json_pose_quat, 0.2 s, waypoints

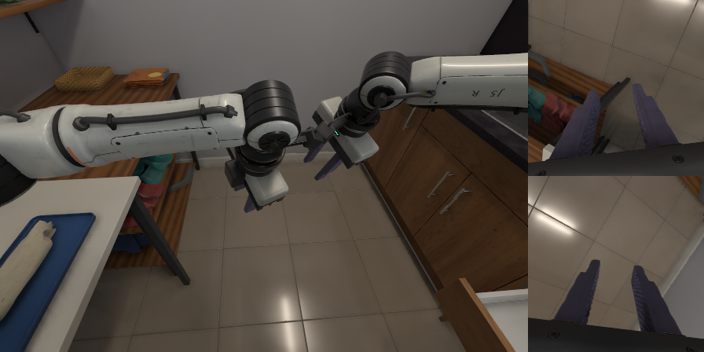R 526 -207 896, 35 12 -93, 88 30 37, 41. L 462 -27 895, 35 12 -93, -88 -30 -37, 42. Base. Head -10 45. Camera 150 -14 1266, 70 -12 -71, -17 -99 0
{"right": {"position": [0.526, -0.207, 0.896], "rotation": [0.111, 0.570, 0.799, 0.152], "gripper": 0.041}, "left": {"position": [0.462, -0.027, 0.895], "rotation": [0.156, -0.799, 0.570, -0.109], "gripper": 0.042}, "base": [0.000, 0.000, 0.000], "head": [-0.173, 0.785]}

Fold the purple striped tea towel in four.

{"right": {"position": [0.526, -0.206, 0.896], "rotation": [0.111, 0.570, 0.799, 0.153]}, "left": {"position": [0.462, -0.026, 0.895]}, "base": [0.024, 0.002, 0.112], "head": [-0.172, 0.786]}
